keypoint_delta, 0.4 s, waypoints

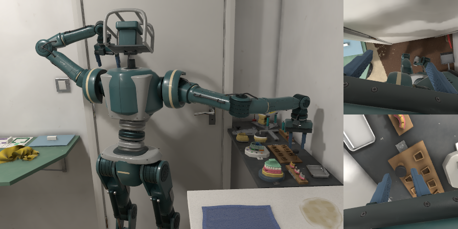R 555 555 1274, 0 100 0, -96 0 29, 41. L -351 209 1655, 5 95 31, 93 7 -36, 110. Base. Camera 632, -1 29 96, 100 3 0

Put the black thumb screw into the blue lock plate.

R500521500497501501506501499 L500500500 B500500500
